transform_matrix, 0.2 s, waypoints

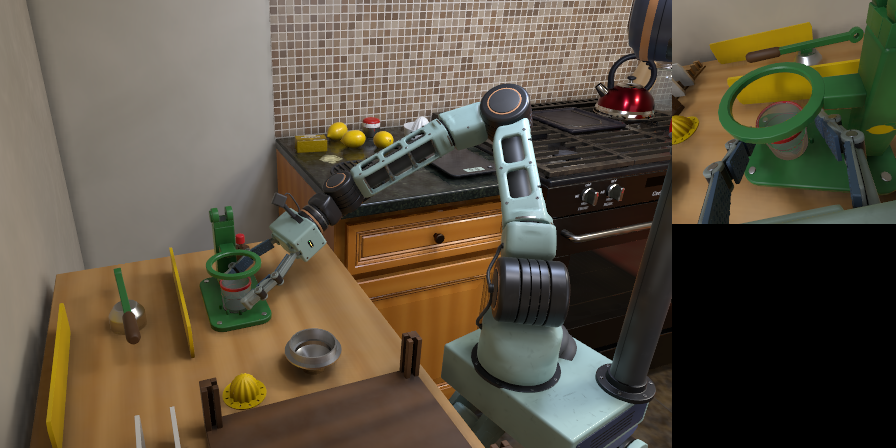R 370 -386 50, 87 4 -50, 4 -100 0, 81. Base. Camera 711 461 618, -50 -75 -43, -84 55 1
matrix: 0.499 0.040 0.865 0.370 0.018 -0.999 0.035 -0.386 0.866 -0.002 -0.500 0.050; gripper: 0.081
base: 0.000 0.000 0.000

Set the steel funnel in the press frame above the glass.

matrix: 0.503 0.040 0.864 0.330 0.019 -0.999 0.035 -0.385 0.864 -0.001 -0.503 0.052
base: 0.000 0.000 0.001
